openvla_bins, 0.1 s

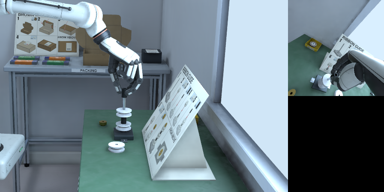R -72 -24 1724, -5 96 27, 100 7 -6, 7, tips 22 51 176, 34 79 178, 9 81 177, -15 61 80, -31 59 73. Camera 621, 4 -96 -27

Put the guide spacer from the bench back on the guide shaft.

128 136 130 128 128 128 0 128 128 128 128 128 128 128 128 128 128 128 128 128 128 128
